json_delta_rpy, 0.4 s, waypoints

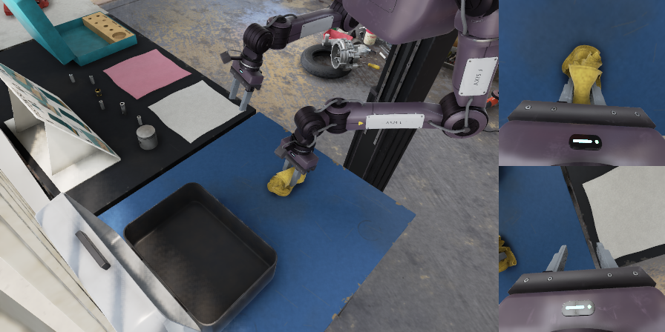R 395 -170 121, 30 4 -95, 13 -99 0, 56. L 340 107 21, 17 3 -99, 22 -98 1, 27. Base. Camera 729 646 820, -28 -59 -75, -92 39 3

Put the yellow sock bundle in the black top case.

{"right": {"position": {"x": 0.6, "y": -0.1, "z": -0.1}, "rotation": {"roll": 0.6, "pitch": 0.3, "yaw": 0.5}}, "left": {"position": {"x": 26.3, "y": 10.5, "z": 60.0}, "rotation": {"roll": -1.6, "pitch": -2.6, "yaw": 4.3}, "grip": 0.21}, "base": {"forward": -0.3, "left": -0.2, "turn_left": 0.0}}
